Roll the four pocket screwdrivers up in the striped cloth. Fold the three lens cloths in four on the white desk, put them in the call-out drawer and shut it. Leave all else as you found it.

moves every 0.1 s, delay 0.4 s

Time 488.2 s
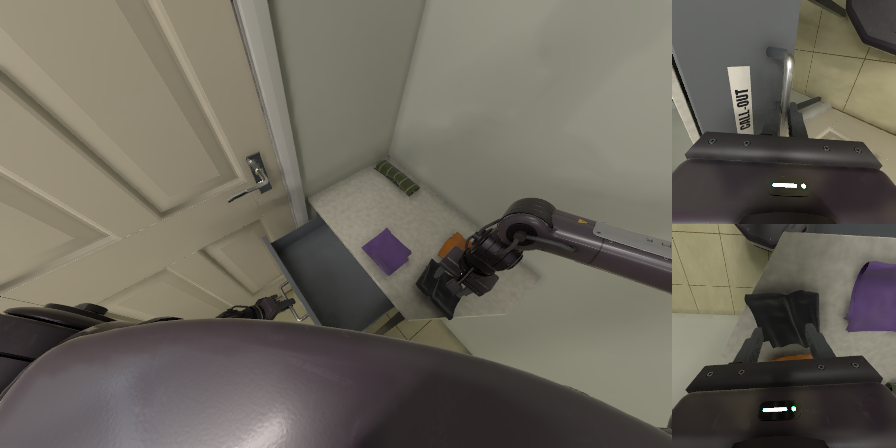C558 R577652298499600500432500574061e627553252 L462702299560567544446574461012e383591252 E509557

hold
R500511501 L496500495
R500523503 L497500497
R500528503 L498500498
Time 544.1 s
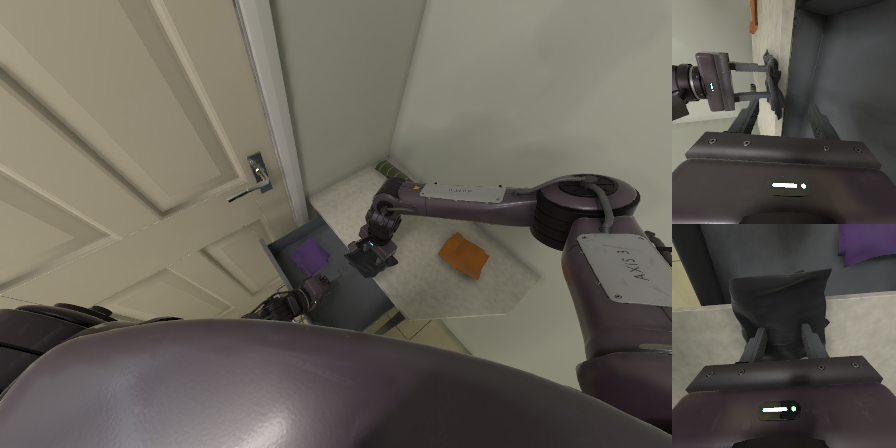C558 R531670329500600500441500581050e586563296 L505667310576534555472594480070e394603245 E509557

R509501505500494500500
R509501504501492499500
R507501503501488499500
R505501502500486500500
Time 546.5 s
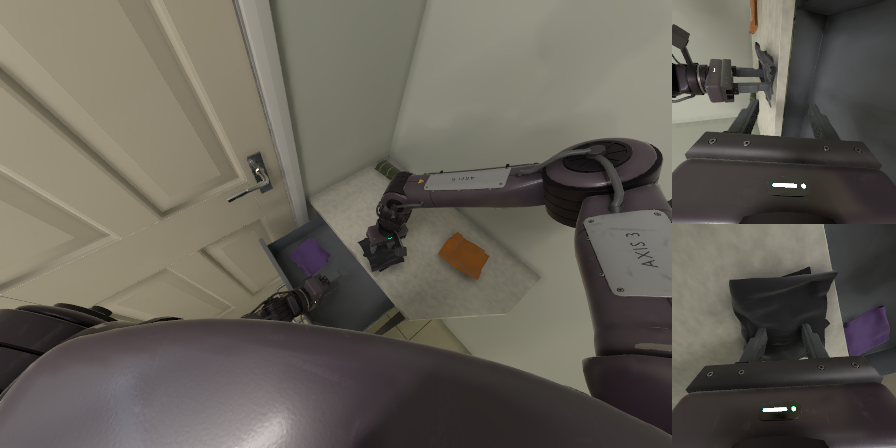C558 R538670335500600500405500468050e583552299 L505667310576534555472594480070e394603244 E509557

R500493498500493500500
R501489499
R501487499
R502490500500500500492
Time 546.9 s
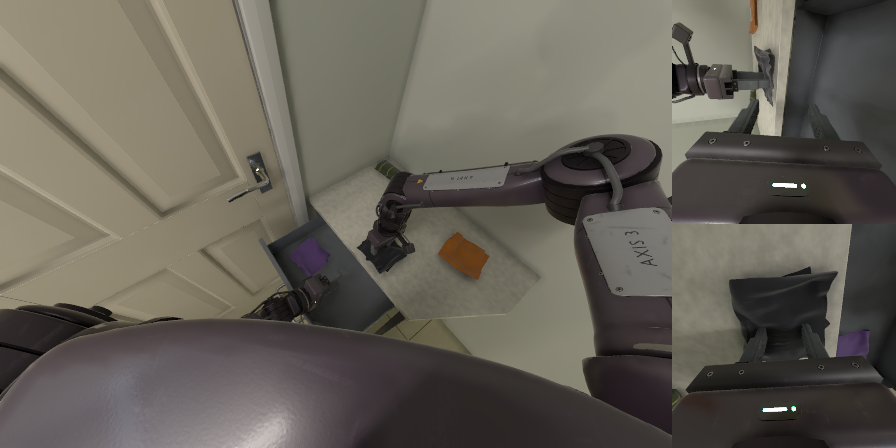C558 R538670335500600500417500444050e582551299 L505667310576534555472594480070e394603244 E509557

R503494501
R504497502500500500485
R505498502
R505498502500500500493
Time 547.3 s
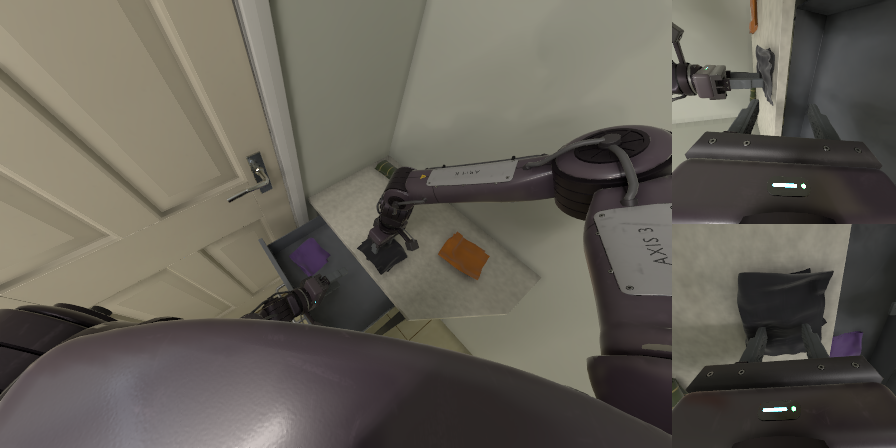C558 R538665335500600500419500441050e583548299 L505667310576534555472594480070e394603244 E509557

R505498502
R504500501
R502505500
R501508499
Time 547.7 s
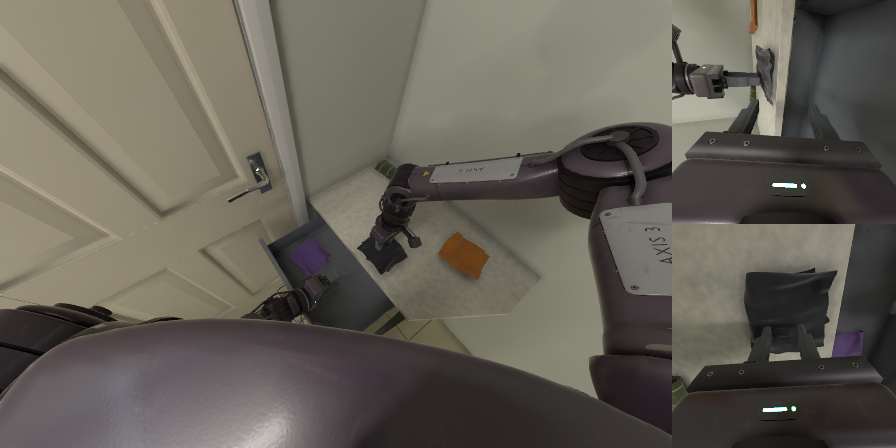C558 R540664336500600500419500441029e584547298 L505667310576534555472594480070e394603244 E509557

R500509499
R500508499
R500506499e500511500
R500504499e502511499
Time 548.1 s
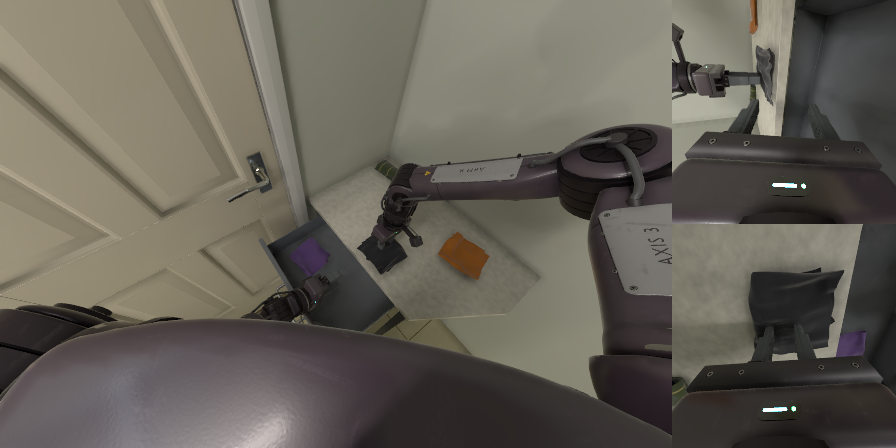C558 R541665337500600500419500441028e584547298 L505667310576534555472594480070e394603244 E509557

R501504499e502511499
R501504499
hold
hold
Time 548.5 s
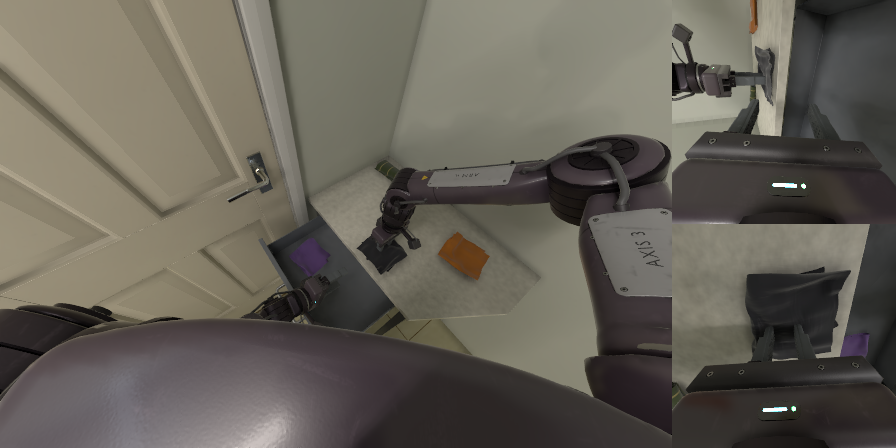C558 R541669337500600500419500441028e584551298 L505667310576534555472594480070e394603244 E509557

hold
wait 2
R497501496
R493501493 L501500499500500500496
R489501490 L507502499
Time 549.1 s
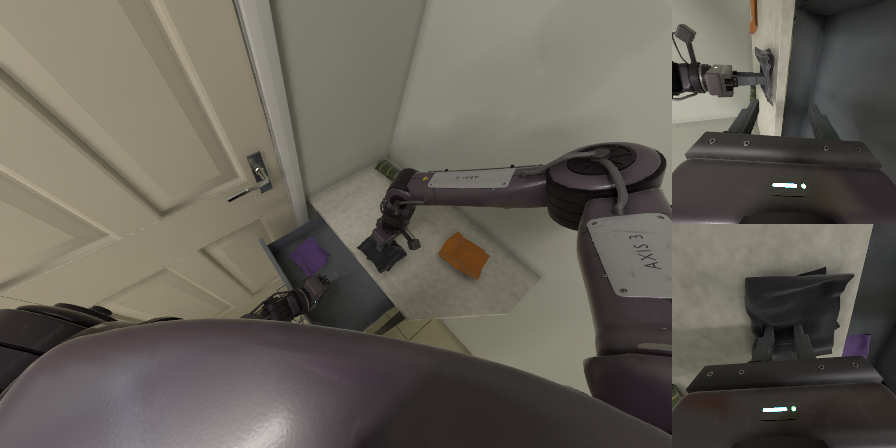C558 R541669337500600500419500441028e584553298 L505666310576534555472594480070e394602245 E509557

R487501489 L514505499500500500491
R488501489 L517507498
R488501489 L516508498500500500496
R487501489 L516507499
R488501490 L514506499
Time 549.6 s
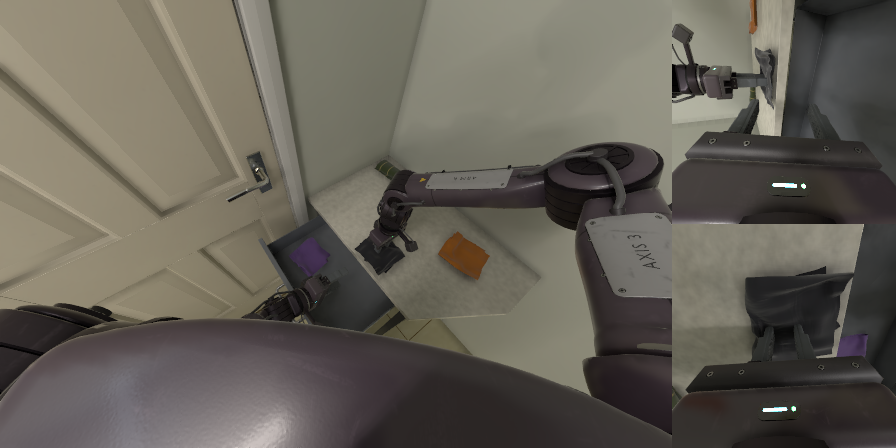C558 R538669335500600500419500441028e584553298 L506667310576534555472594480070e395603244 E509557

R492501493 L509503498
R497501496
hold
hold
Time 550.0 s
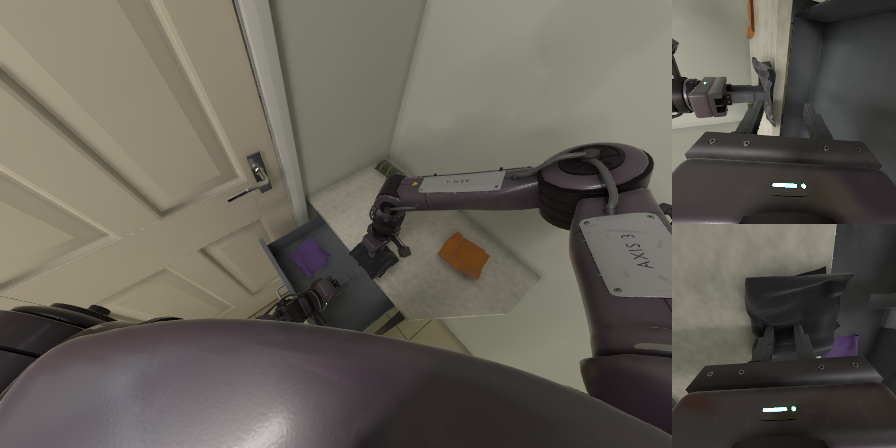C558 R533669332500600500419500441028e582554299 L513670309576534555473594480057e401608244 E509557

L506499504
R499501497 L512498508
L515497509
L515498509
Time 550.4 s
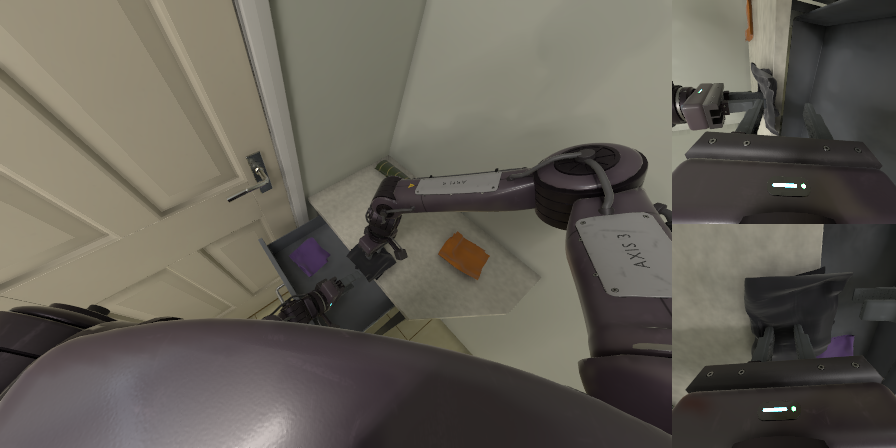C558 R531669330500600500419500441028e581554299 L516671309576534555473594480057e403610244 E509557

R499501497 L514498509
L513497509
L510498506
L507499504
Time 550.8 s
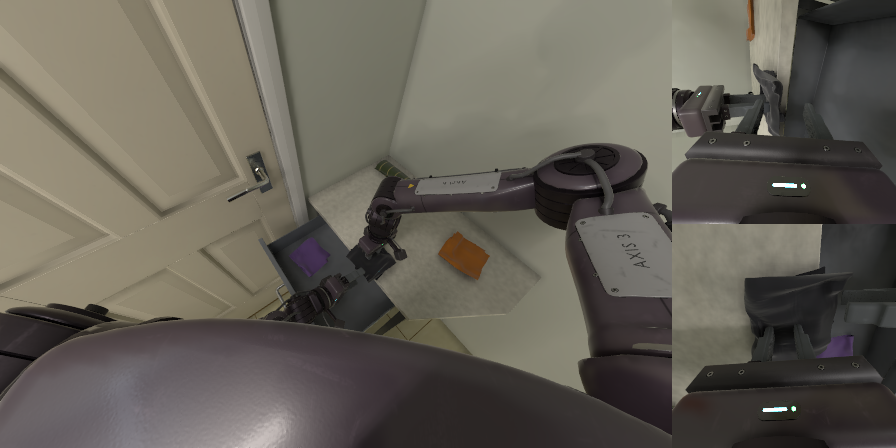C558 R531669330500600500419500441028e581554299 L520671312576534555473594480057e406612246 E509557

L505499502
L504499502500500500487
L502499501
L500499499500500500480
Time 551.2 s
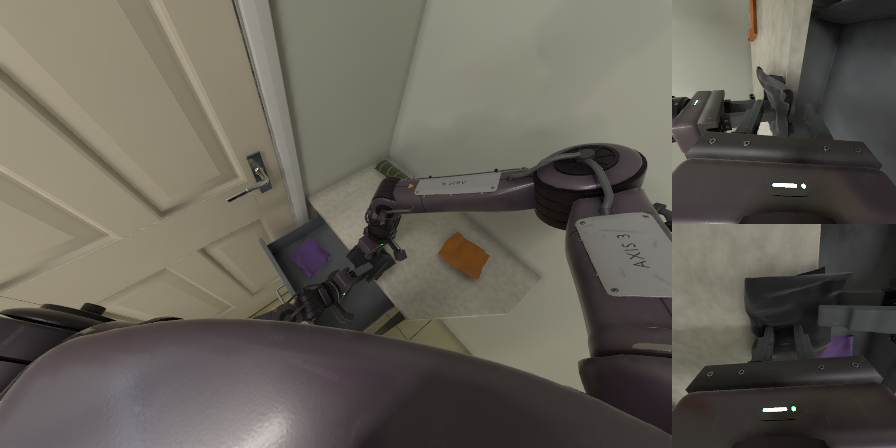C558 R531669330500600500419500441028e581554299 L525670316576534555473594480057e410614248 E509557

L499499498
L498500498501500500479
hold
L499500498500500500493
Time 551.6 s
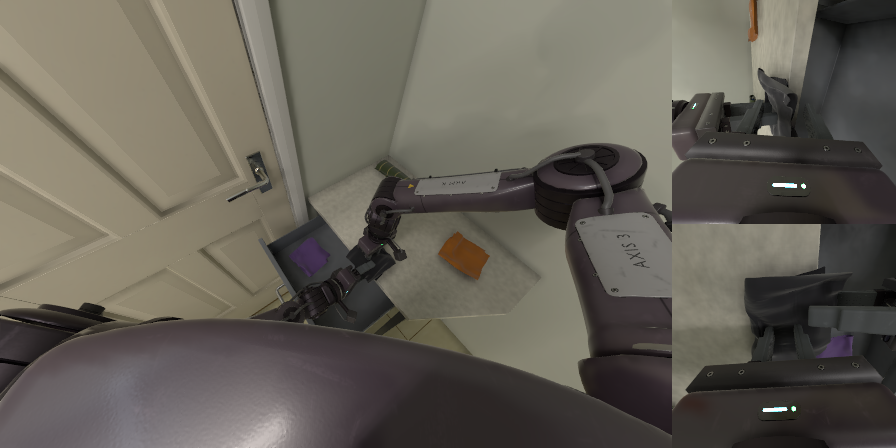C558 R531669330500600500419500441028e581554299 L527670317576534555472594480057e412615249 E509557

L498500498
L498500498500500500493
L499499498
L499499498500500500493
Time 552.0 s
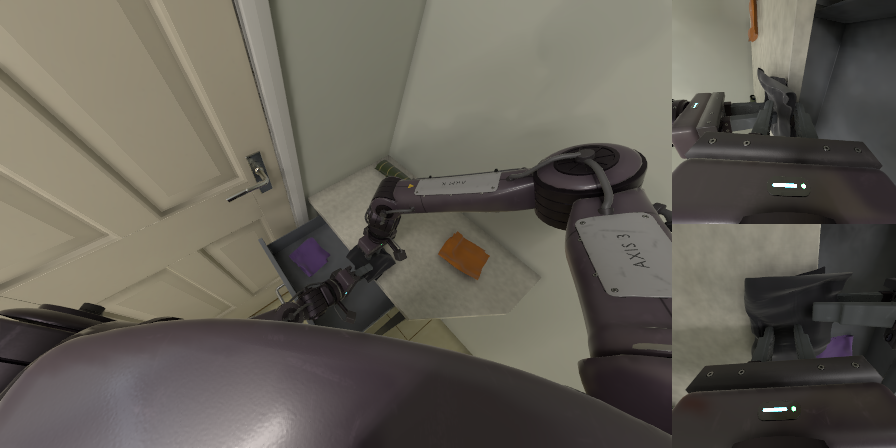C558 R531669330500600500419500441028e581554299 L527670317576534555473594480030e411615249 E509557

L499500498
L499500498500500500495
L499500498
L497503497
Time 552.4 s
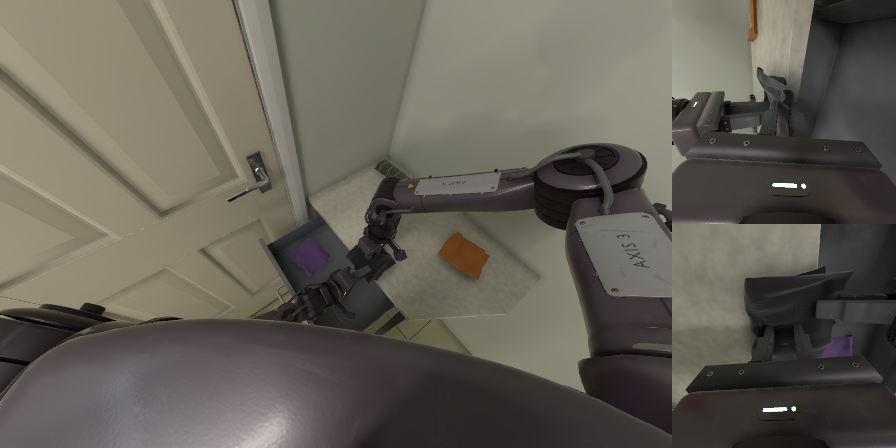C558 R531669330500600500419500441028e581554299 L526670316576534555473594480016e411615248 E509557

hold
hold
hold
hold
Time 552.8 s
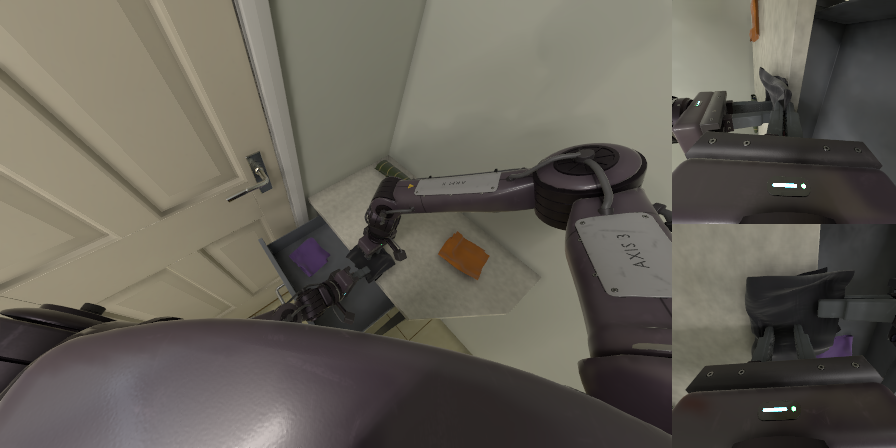C558 R531669330500600500419500441028e581554299 L526669316576533556473594481003e410614248 E509557

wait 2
R500494499
R501488500500501500504
R509484505500507500500
R516484510500512500508
R520484514500515500500
